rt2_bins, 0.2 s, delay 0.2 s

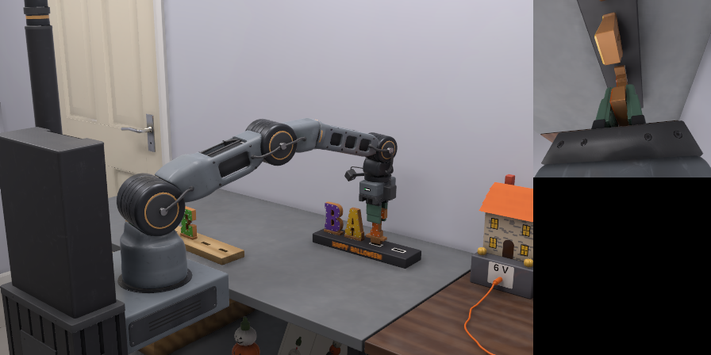R 674 -160 106, 1 1 -100, 100 1 1, 16. Base. Camera -773 -1086 679, 71 65 -26, 67 -74 -2

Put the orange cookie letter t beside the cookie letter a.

0 128 128 122 128 128 128 255 128 128 128
